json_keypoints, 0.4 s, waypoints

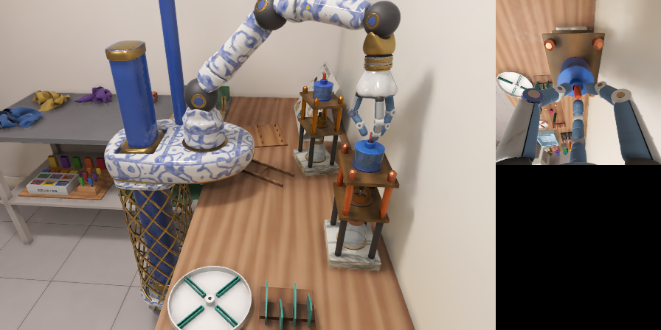R 536 -284 387, 8 -13 -99, 84 -53 14, 25, tips 0 -20 146, 18 11 147, -18 10 147. Base. Camera 287 -1049 762, -6 85 -53, 100 7 -1
{"arm": {"points": [527.1, -267.6, 506.0, 517.2, -271.7, 384.3, 555.2, -295.8, 390.5], "thumb": [0.0, -20.5, 146.4], "index": [18.0, 10.7, 147.0], "middle": [-18.0, 10.1, 147.0]}, "base": [0.0, 0.0, 0.000]}

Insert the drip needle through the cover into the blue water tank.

{"arm": {"points": [499.0, -267.9, 556.8, 489.9, -271.0, 435.1, 528.0, -295.2, 441.3], "thumb": [0.0, -20.6, 146.4], "index": [18.1, 10.9, 146.9], "middle": [-18.2, 10.1, 147.0]}, "base": [0.6, 0.2, 0.000]}
